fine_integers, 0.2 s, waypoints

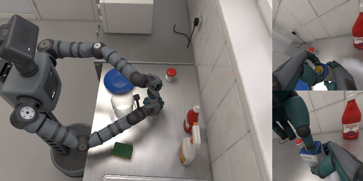R 603 56 54, -2 82 -57, 100 4 1, 49, tips 16 16 124, 22 79 126, 4 80 126, -12 80 121, -27 83 110. L 605 52 138, 0 1 -100, -69 -72 -1, 37, tips 15 -21 125, 24 -73 125, 6 -73 125, -10 -41 65, -22 -40 58. Camera 545 -541 1059, -3 54 -84, 100 5 -1
60313,5638,5353,-16043,-16731,-8480,4865,1587,1601,12394,2150,7942,12551,418,7989,12578,-1183,7974,12141,-2716,8280,10961,60467,5153,13843,-29102,11681,-8,3730,1508,-2051,12486,2351,-7274,12548,625,-7288,12536,-1037,-4089,6496,-2190,-3981,5822

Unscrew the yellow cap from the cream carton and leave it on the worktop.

60225,5580,4877,-16101,-16691,-8360,3367,1586,5438,11193,2080,5771,12035,404,6703,12284,-1164,7331,12090,-2724,8283,10960,60433,5296,13900,-27195,15620,-4,3739,1504,-2062,12487,2348,-7281,12546,621,-7279,12539,-1037,-3989,6596,-2163,-3984,5834
